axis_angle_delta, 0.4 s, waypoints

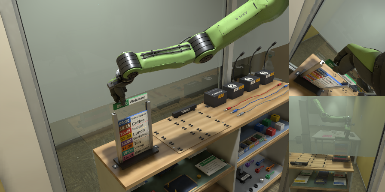R 387 -656 287, -23 -6 -97, -21 -97 11, 3, tips 15 36 124, 24 55 125, 6 54 126, -10 39 58. Base. Camera 976 8 698, -67 -61 -41, -65 76 -7

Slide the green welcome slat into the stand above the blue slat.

position: -0.1 0.0 -0.8; rotation: 0.80 -0.60 0.04 0.5; gripper: 0.0; thumb: 0.1 1.4 -0.5; index: -0.1 -0.5 -0.2; middle: -0.1 -0.7 -0.3; ring: 0.0 0.0 0.0
base: 0.0 0.0 0.0
